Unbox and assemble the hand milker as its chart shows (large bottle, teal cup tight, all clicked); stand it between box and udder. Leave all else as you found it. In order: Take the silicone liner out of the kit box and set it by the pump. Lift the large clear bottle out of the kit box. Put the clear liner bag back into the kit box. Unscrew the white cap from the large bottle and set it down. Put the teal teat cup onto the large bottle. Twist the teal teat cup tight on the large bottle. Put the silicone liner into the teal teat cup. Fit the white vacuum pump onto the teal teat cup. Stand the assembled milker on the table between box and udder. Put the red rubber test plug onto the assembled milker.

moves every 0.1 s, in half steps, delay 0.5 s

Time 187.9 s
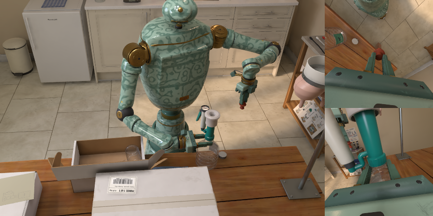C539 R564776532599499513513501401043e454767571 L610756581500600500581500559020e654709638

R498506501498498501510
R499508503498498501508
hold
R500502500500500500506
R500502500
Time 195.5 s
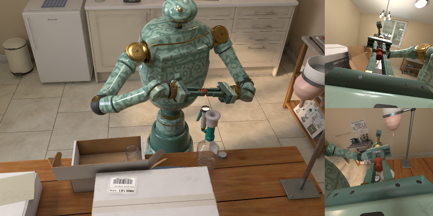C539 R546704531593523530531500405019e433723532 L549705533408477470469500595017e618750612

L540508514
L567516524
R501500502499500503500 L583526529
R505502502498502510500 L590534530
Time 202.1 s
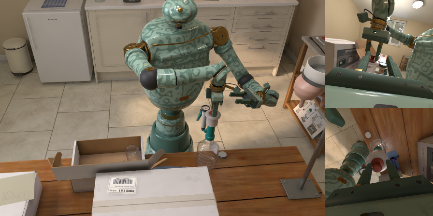C539 R562733531500600500494500400056e490680522 L584721544408476470469500595046e623755629

R500444500 L519506522
R495424498 L539512544e507502537
R481426483 L547514553e499508540
R463440464 L542514551e484518527
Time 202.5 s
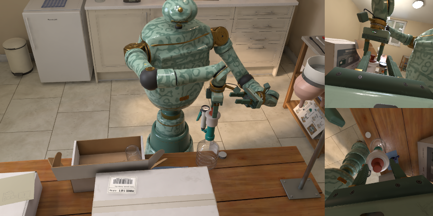C539 R562733531500600500494500400060e490680522 L584721544408476470469500595046e623755629

R448458447 L525508530e482516513
R444472443 L506502508
R454482455 L498500501
R471490472
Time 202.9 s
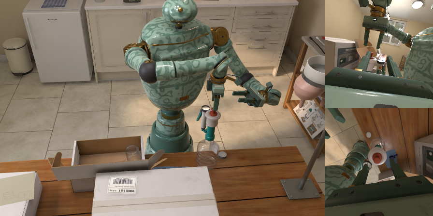C539 R561720530500600500495500400060e490673523 L590723550408476470469500595046e624755634

R488496488
R496498497
hold
hold
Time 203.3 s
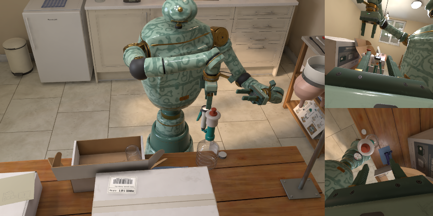C539 R550711519500600500494500400060e480668523 L594724555408477470469500595046e622757638

hold
hold
R500500500
R500502500
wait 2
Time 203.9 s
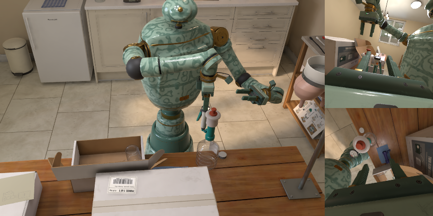C539 R548710517500600500494500400060e477668522 L595724555408476470469500595046e622757638

hold
hold
hold
hold
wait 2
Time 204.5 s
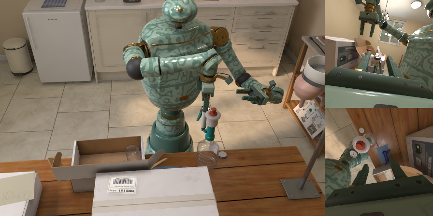C539 R548711517500600500494500400060e477668522 L595724555408476470469500595046e622757637

hold
hold
hold
hold
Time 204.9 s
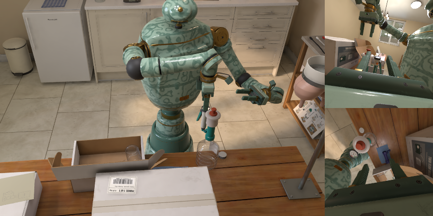C539 R548711517500600500494500400060e477668522 L595724555408476470469500595046e622757637

hold
hold
hold
hold
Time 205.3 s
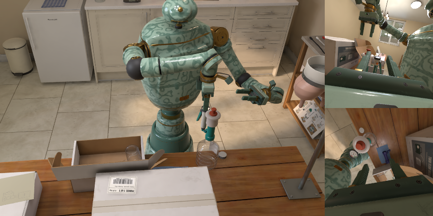C539 R548711517500600500494500400060e477668522 L595724555408476470469500595046e622757638

done
